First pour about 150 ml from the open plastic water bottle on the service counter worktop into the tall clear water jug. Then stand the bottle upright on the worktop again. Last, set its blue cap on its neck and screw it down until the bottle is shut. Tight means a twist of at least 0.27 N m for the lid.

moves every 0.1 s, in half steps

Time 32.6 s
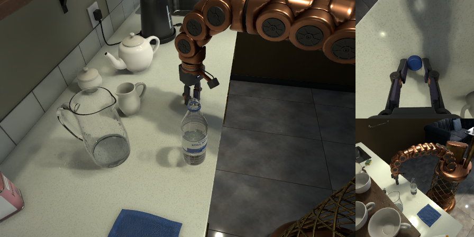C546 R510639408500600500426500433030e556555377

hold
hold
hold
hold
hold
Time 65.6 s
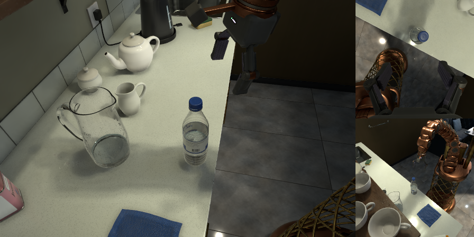C546 R524569345480598507472488595090e595504339

hold
hold
hold
hold
hold
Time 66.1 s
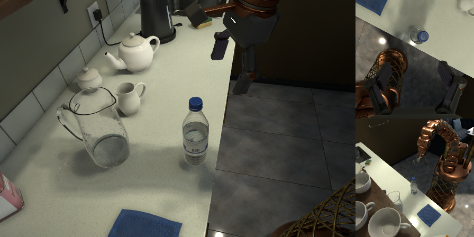C546 R524569345480598507472488595090e595504339

hold
hold
hold
hold
hold
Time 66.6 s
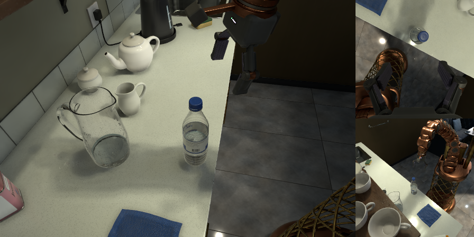C546 R524569345480598507472488595090e595504339

hold
hold
hold
hold
hold
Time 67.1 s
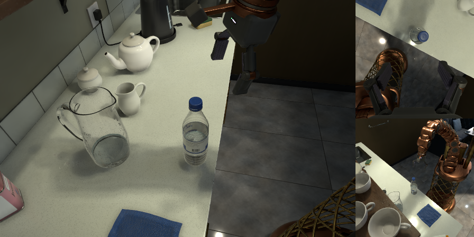C546 R524569345480598507472488595090e595504339

done
